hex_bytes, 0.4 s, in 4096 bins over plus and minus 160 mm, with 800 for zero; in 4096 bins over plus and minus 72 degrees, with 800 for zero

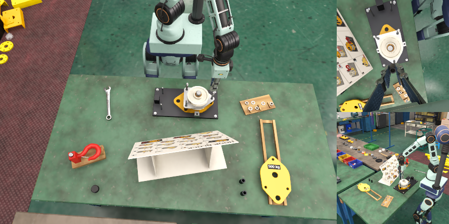R 191 901 576, -1 100 -1, 5 1 100, 18. Base. Camera 1096, -2 90 44, 100 2 0

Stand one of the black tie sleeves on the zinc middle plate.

7B981B906801806810E37800800800
